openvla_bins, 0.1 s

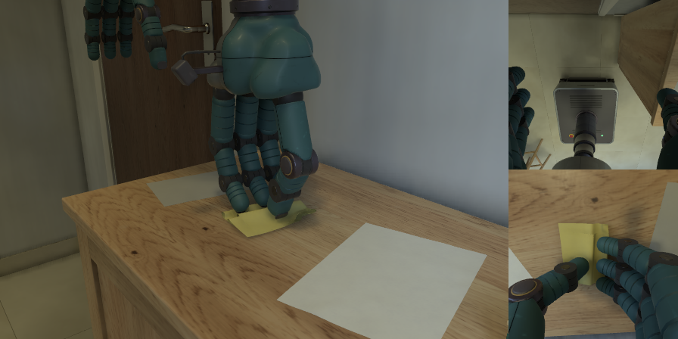R 21 32 652, 4 95 32, -50 -26 83, 10, tips 0 -22 232, 37 18 233, 0 17 233, -37 17 233. L -249 -240 960, 2 94 34, 61 26 -75, 202, tips 0 120 232, 37 -117 234, 0 -117 234, -37 -117 234. Camera 279, -2 -94 -34

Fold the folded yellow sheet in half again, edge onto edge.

128 128 128 128 128 128 18 128 128 128 128 129 129 128 129 129 128 128 128 128 128 128 128 128 128 255 128 128 128 128 128 128 128 128 128 128 128 128
